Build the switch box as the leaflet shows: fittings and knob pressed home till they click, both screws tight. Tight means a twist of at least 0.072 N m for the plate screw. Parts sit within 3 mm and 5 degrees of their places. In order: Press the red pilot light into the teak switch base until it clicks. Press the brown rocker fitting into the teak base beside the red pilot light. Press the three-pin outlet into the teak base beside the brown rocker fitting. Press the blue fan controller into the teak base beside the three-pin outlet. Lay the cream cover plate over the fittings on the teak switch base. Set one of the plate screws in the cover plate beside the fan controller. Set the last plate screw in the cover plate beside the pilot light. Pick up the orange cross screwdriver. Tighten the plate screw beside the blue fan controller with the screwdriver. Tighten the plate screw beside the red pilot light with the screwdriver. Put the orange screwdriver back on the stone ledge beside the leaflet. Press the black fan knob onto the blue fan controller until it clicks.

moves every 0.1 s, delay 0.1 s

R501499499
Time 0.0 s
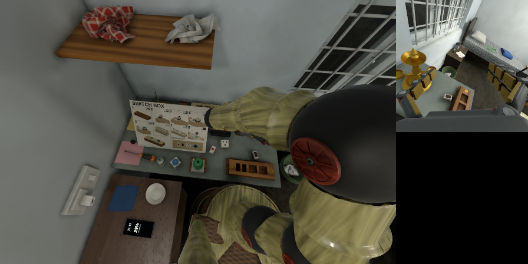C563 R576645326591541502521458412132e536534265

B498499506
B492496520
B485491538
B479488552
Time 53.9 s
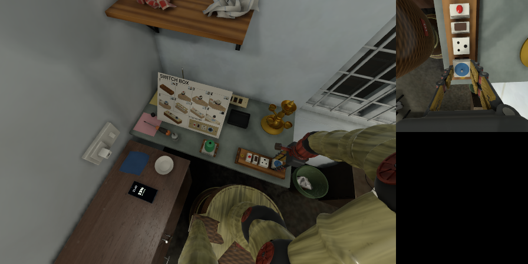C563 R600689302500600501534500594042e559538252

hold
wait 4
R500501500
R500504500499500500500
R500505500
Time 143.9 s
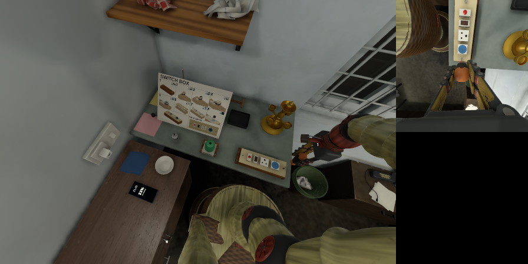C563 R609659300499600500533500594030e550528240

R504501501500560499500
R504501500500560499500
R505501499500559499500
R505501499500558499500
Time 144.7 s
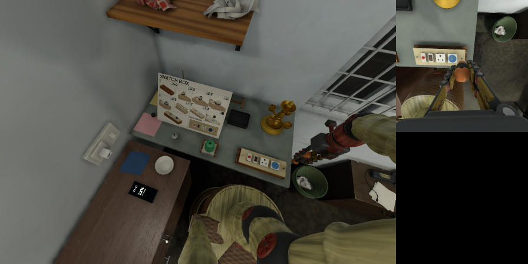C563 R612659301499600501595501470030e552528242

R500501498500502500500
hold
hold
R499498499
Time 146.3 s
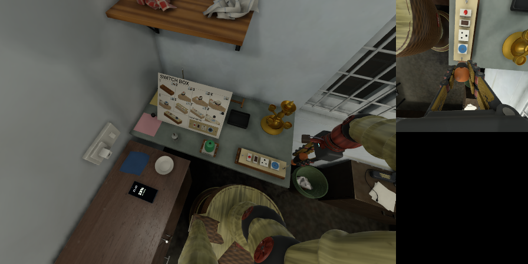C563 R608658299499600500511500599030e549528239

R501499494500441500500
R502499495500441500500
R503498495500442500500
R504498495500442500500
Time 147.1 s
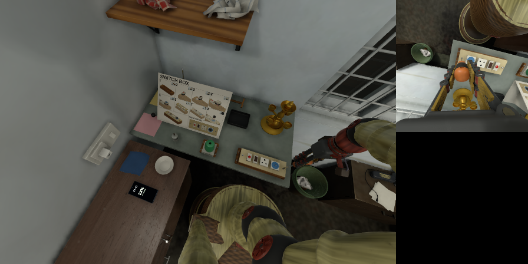C563 R611658296499600500400499496030e549528239

R505498501500442499500
R504498501500442500500
R504498502500443500500
R503499502500449500500
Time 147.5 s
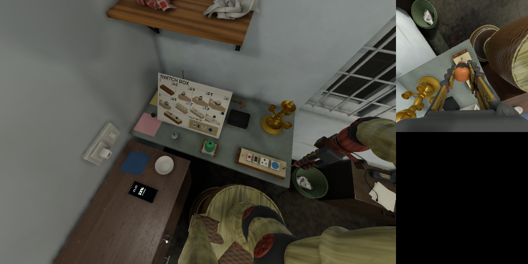C563 R613658297499600500438500422030e550528240

R501499502500458500500
R500500501500476500500
R500502500501491500500
R500503499
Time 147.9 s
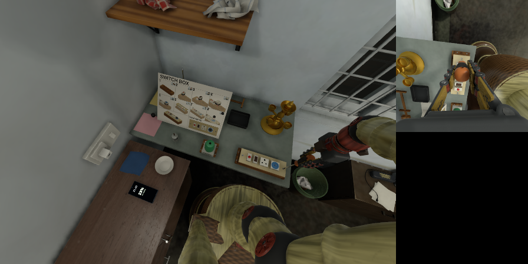C563 R613659298500600500482500402030e551528241

R499502499500503500500
R499502498500517500500
R498502496500533500500
R497502495500546500500
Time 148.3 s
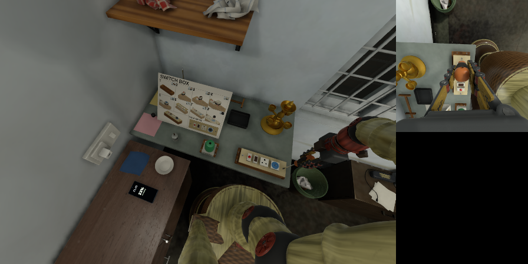C563 R613659298499600500468500405030e552528242

R496502495500555500500
R495502496500559500500
R495502497500559500500
R495502498500559500500
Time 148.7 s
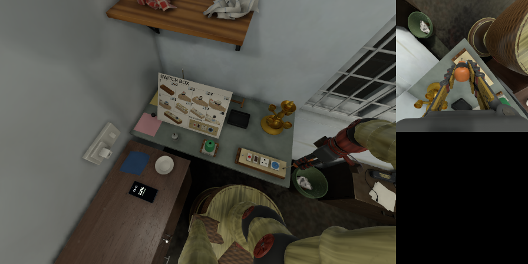C563 R612659296500600500410500456030e550528241

R495502499501559500500
R495502500501559500500
R495502501501559500500
R496502503501560500500
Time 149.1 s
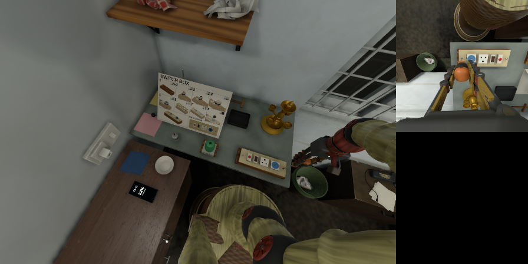C563 R610659297499600500408499539030e549528240

R497502503501560500500
R498501504501559499500
R499501504501559499500
R500501504501559499500
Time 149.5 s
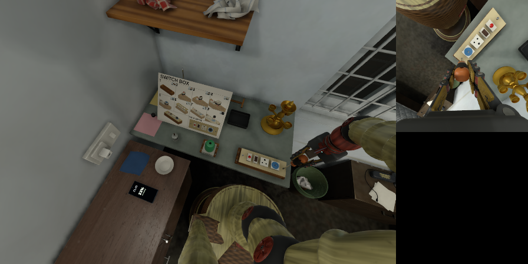C563 R608659298499600500470500595030e549528240

R501501504501560499500
R503501503501560499500
R504501502501559499500
R504501502500559499500
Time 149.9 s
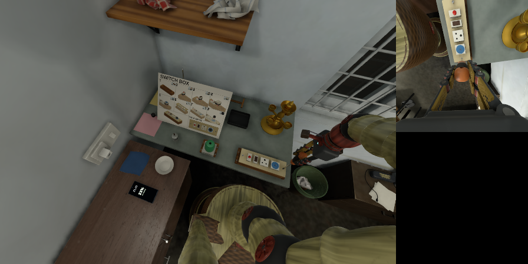C563 R609659300499600500553500585030e550528241

R504501501500559499500
R505501500500560499500
R505501499500559499500
R505501498500552499500
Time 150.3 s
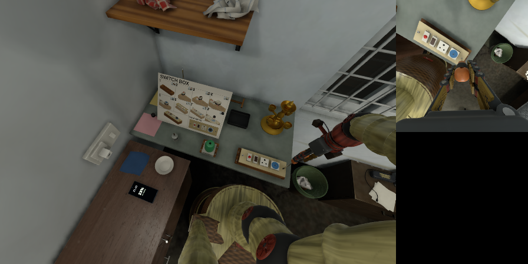C563 R611659301499600501599501515030e551529242

R504502497500542500500
R502502498500525500500
hold
hold
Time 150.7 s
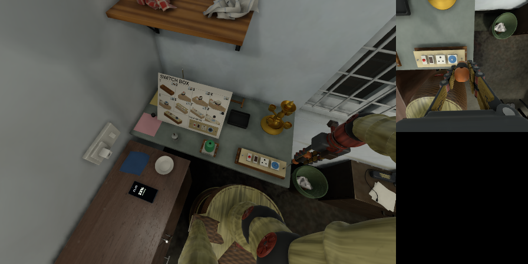C563 R612659301499600501594501467030e552529243

hold
R499498498
R499495498500498499500
R498495499500484500500
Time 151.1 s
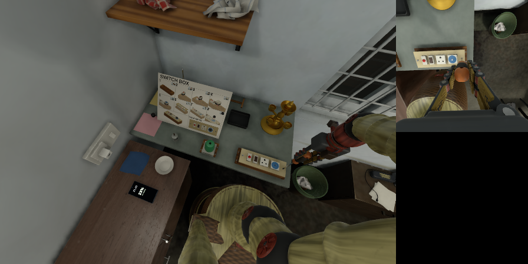C563 R612659301499600501594501467030e552529242

R497496500500468500500
R496498500500455500500
R495498499500446500500
R494499497500442501500
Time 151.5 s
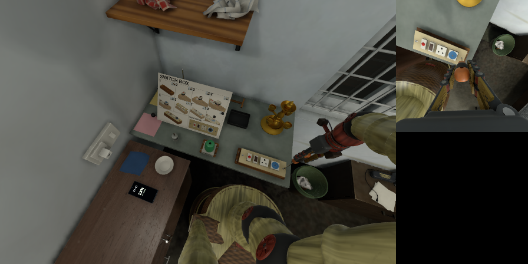C563 R611658301500600500598500518030e551528241

R495498496500442501500
R496498496500442500500
R497498495500442500500
R497499494500442500500
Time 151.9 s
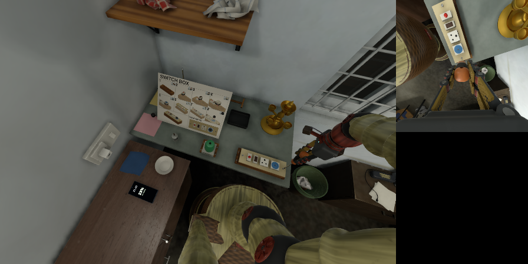C563 R609658300500600500551500586030e550528240

R498499494500442501500
R499499494500442500500
R501498494500442500500
R502498494500441500500
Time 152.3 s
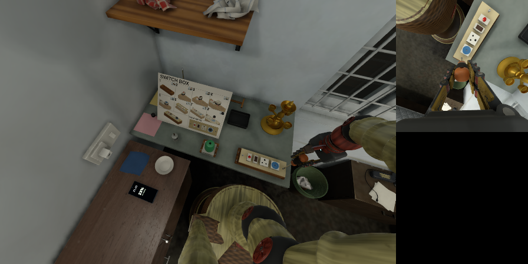C563 R608659298499600500468499595030e548528239

R503498494500441500500
R504499495500442500500
R504499496500442500500
R505499498500442500500
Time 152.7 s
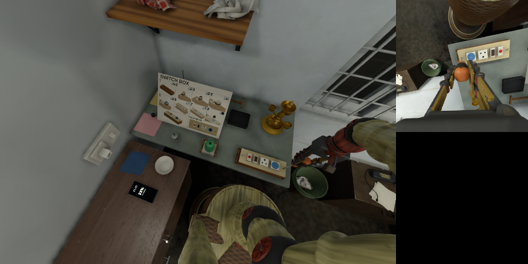C563 R610658296499600501407499538030e548528239

R505498499500442500500
R505498499500441500500
R505499500500441499500
R504499502500442499500
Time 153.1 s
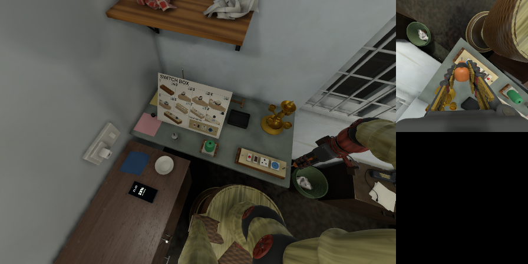C563 R612658296499600500411499454030e549528239

R503499503500443500500
R502498503500449500500
R502499502500459500500
R501500500501476500500
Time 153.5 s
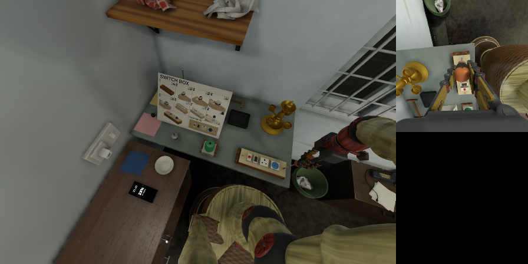C563 R613659298500600500469500405030e551528241

R500502499
R499502499500499500500
R499501499500503500500
R499501498500517500500
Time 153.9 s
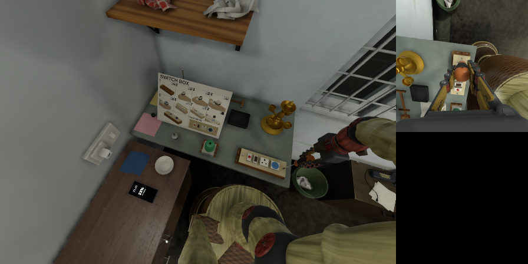C563 R613659298500600500482500402030e551529241

R498501496500535500500
R497502495500549500500
R496502495500556500500
R495502496500558500500
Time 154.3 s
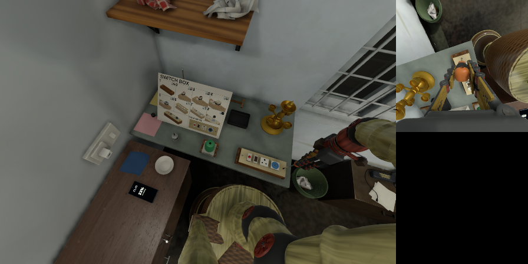C563 R613659297500600500434500425030e551529241

R495502497500559500500
R495502498500559500500
R495502499501559500500
R495502500501560500500
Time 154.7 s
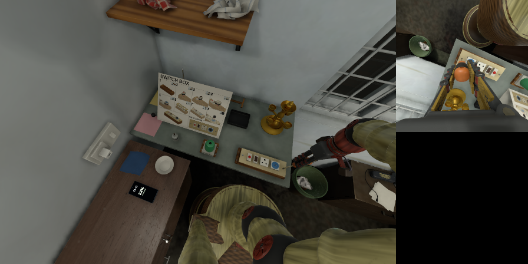C563 R611659296499600500400499500030e550528240

R495502502501560500500
R496502503500559500500
R497502503501558500500
R498502503501553499500
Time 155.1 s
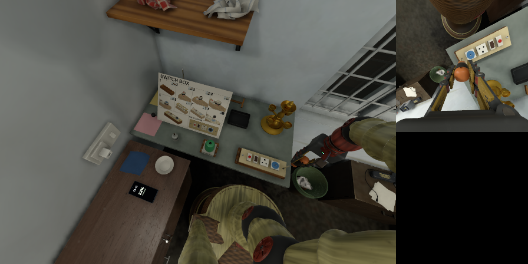C563 R609659298499600499435500576030e549528240

R499502502501545499500
R500501501501527500500
R500501499501511500500
R500501499
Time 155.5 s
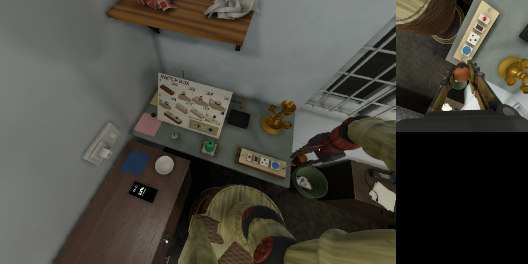C563 R608660299499600500481500598030e550529240

hold
R500501499500502500500
R500501500500512500500
R500502501500524500500
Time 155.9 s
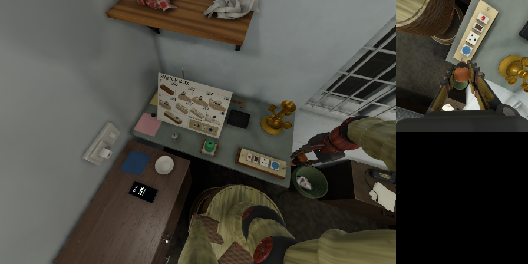C563 R608660299499600500485500599030e549529240

R501502502500534499500
R501502502500538499500
R501502501501537499500
R501502500501531499500
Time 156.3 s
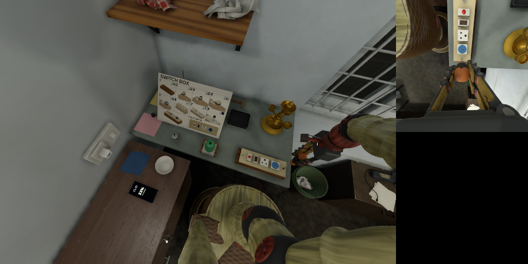C563 R609660300499600500532501595030e550529241

R501502500501519499500
R501502499500508500500
hold
hold
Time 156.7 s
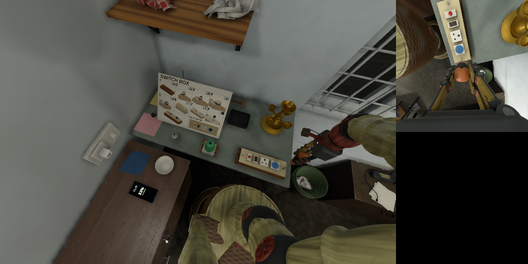C563 R609660301499600500551501586030e551529241

R500502499500511499500
R501502500500521499500
R501502500500525499500
R501502500500524499500
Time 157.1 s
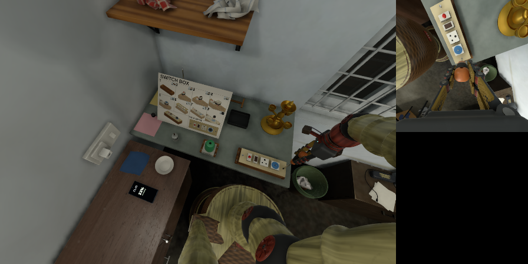C563 R609660301499600500563501578030e551529242

R501502499500516499500
hold
hold
R500501498500499499500
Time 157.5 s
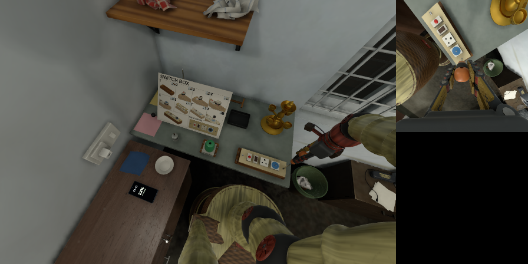C563 R609660301499600500577501563030e551529242

R499499498500495499500
R500496498500495499500
R500491499500496500500
R498487500500492500500
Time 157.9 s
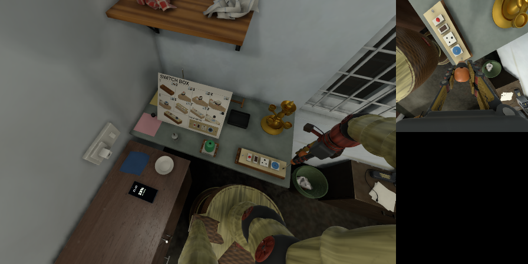C563 R609659301499600500574500568030e550529241

R494486501500484500500
R490487502500473500500
R486488503500463500500
R483492505500454500500
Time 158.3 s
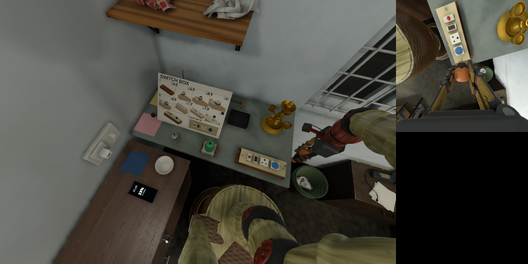C563 R606654302500600500550500587030e547528238

R480495506500448501500
R479498507500445501500
R480498507500444501500
R480499506500444501500
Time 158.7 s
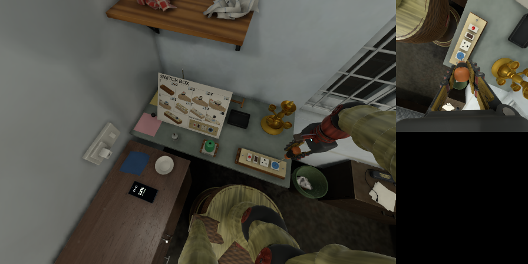C563 R598653305500600500476500597030e545528235

R479498506500444501500
R479499506500444501500
R479499506500444501500
R480499507500444501500
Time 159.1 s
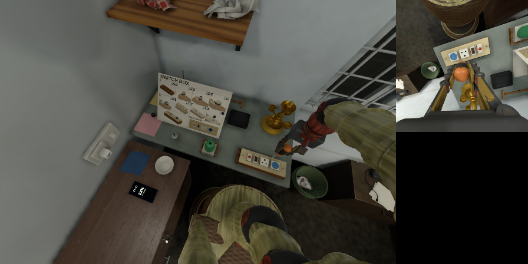C563 R589653308500600500412500547030e544528233

R480498507501444500500
R480498507501444501500
R479498506500444501500
R480498506500444501500
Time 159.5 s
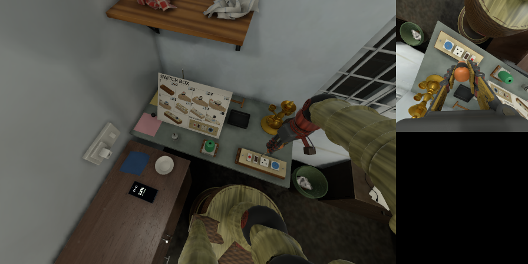C563 R580653312500600500406500467030e544528231

R480498507500444500500
R480498507500444501500
R479499506500444501500
R480500506501446501500
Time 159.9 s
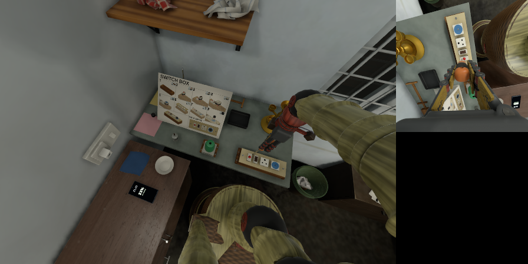C563 R572652314500600500451500413030e545528231

R482500505501449501500
R485501504500456501500
R488502504500465500500
R492502502500476500500
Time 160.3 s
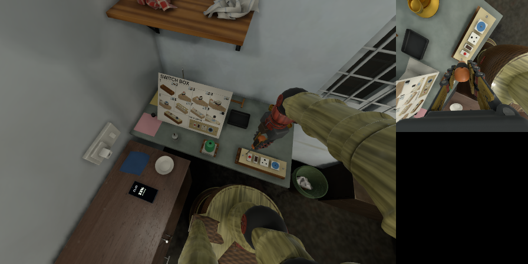C563 R564653317500600500523500403030e546528231

R496501500501486501500
R499500499501494501500
hold
hold
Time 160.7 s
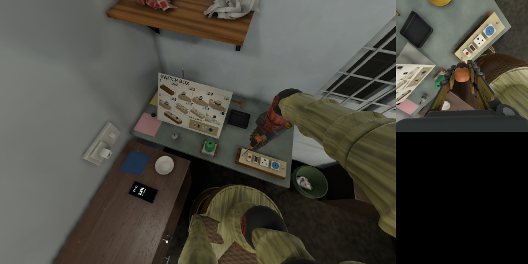C563 R562654318499600501546501411030e546528232

hold
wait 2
R500503498
R500507497
R500507497
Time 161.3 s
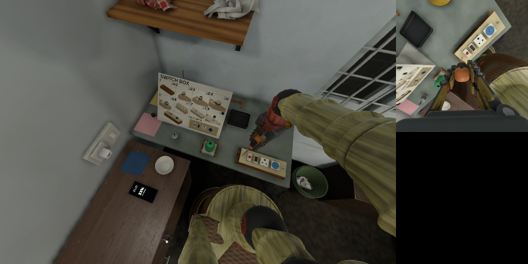C563 R562656318499600500546501411030e546528232

R500505498
R500504499
R501503499
R501502499
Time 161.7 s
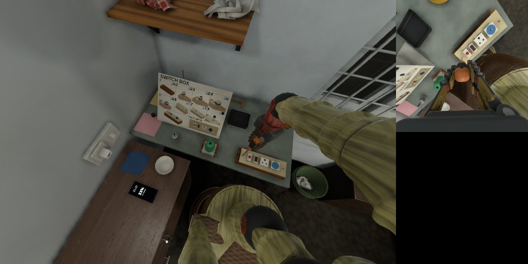C563 R561658318500600500546501411030e546528234

R501502498500502500500
R501502497500516500500
R501502495500532501500
R501502494500546501500
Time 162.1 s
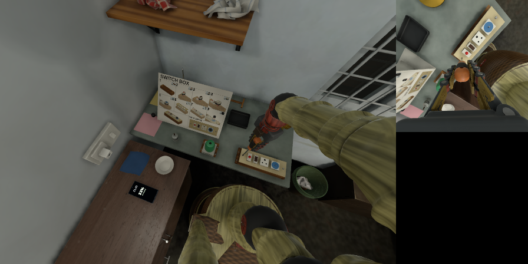C563 R562659318500600500532500405030e546528235

R500502494500555500500
R499502494500558500500
R498502494501559501500
R497502495501559501500
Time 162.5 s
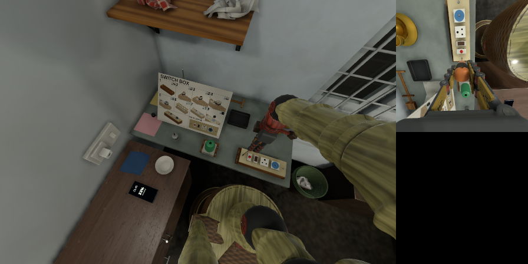C563 R561659316500600500455500411030e546528233

R497502496501559501500
R496502497501559500500
R496502498501559500500
R496502499501559500500
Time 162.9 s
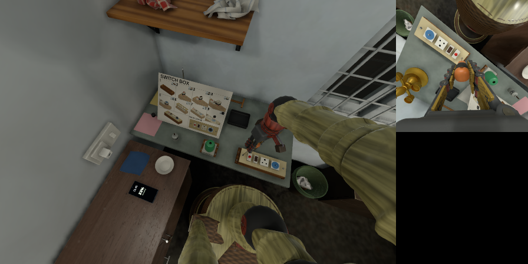C563 R560659315500600500403500476030e546528232

R496502500501559500500
R497502500501559500500
R497502501501559500500
R498502502501559500500
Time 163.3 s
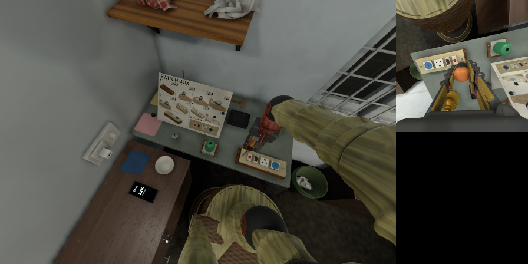C563 R558659315499600499418500558030e546528232

R498502503501559499500
R499502503501559499500
R501502503501559500500
R502502503501559500500
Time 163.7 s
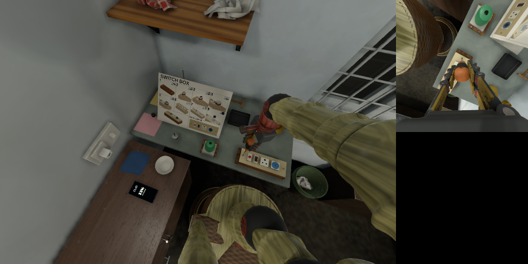C563 R557659317499600500490500600030e547528234

R503502503501559500500
R503502502500559499500
R504502501500558499500
R504502500500551499500
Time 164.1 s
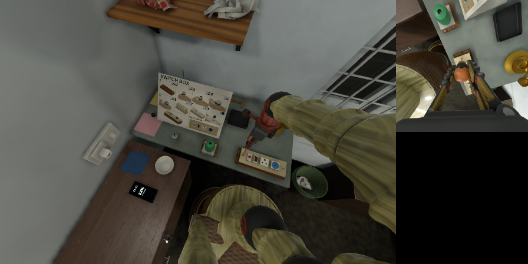C563 R557659319499600500569501572030e547528235

R504502499500542500500
R503502498500525500500
hold
hold
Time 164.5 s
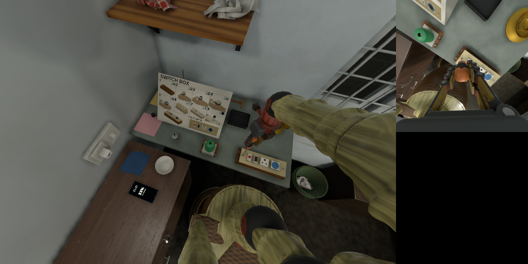C563 R559659319499600500595501531030e547528236

hold
R501498498
R500495498500498500500
R499495498500484500500
R498496497500468500500
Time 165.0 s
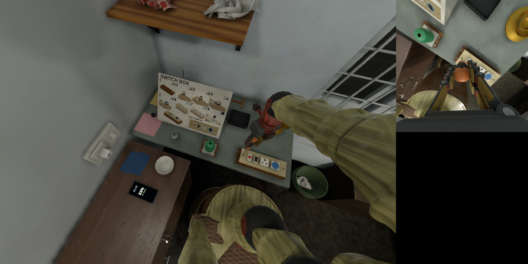C563 R558658319499600500595501532030e547528235

R497498496500454500500
R497498496500446500500
R498499495500443500500
R499499494500442500500
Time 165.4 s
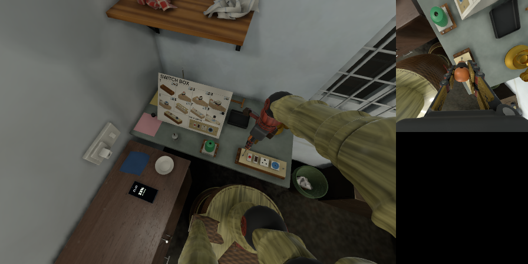C563 R557658318500600500559500581030e546528234

R500498493500442500500
R501498494500442500500
R502498494500442500500
R503499494499442500500
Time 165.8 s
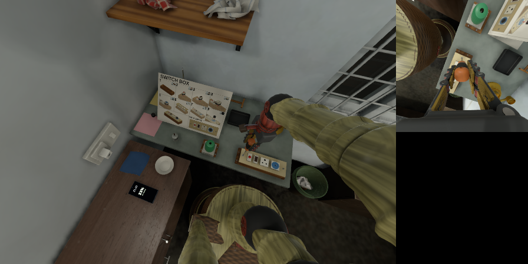C563 R557658316499600501478499597030e546528231

R504499495499442500500
R505499496500442500500
R505498496500442500500
R505498497500441499500
